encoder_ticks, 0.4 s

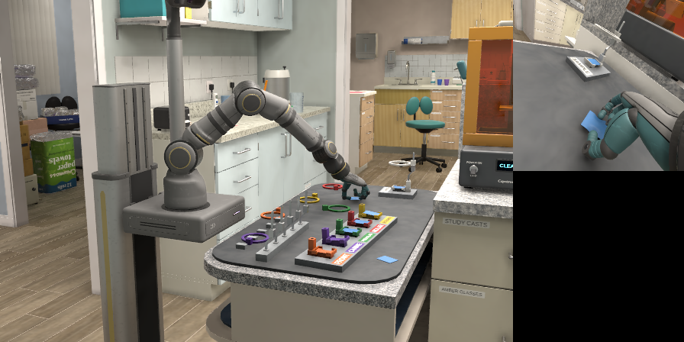R joints -18 43 23 92 125 -11 -113, 499 360 11, -9 26 -96, 94 34 1, 15, tips 14 19 90, 14 56 92, 5 37 56. Torso joints 475. Base. Camera 973 -1457 481, -41 89 -19, 91 42 -1
1839,2534,2312,3099,3469,1918,758,15,14,19,90,14,56,92,5,37,56,475,0,0,2048

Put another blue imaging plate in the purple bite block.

1859,2527,2338,3098,3477,1900,741,14,14,19,90,14,55,91,5,37,60,475,0,0,2048
